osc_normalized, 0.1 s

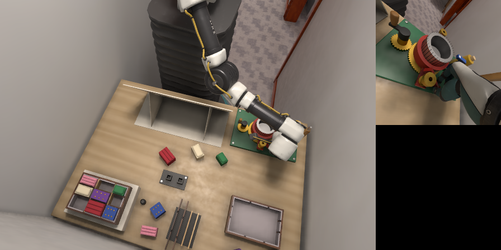R 479 -391 36, 10 -12 -99, 11 99 -11, 0, tips 14 36 124, 17 55 126, 6 44 66, -10 40 59, -21 40 53. Base. Camera 268 -831 953, -17 41 -90, 93 37 -1

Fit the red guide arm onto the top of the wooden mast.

[0.001, 0.000, 0.024, 0.000, 0.000, 0.000, 1.00, 0.000, 0.000, 0.000, 0.000, 0.000, 0.000, 0.000, 0.000, 0.000, 0.000, 0.000, 0.000, 0.000, 0.000, 0.000, 0.000, 0.000, 0.000]
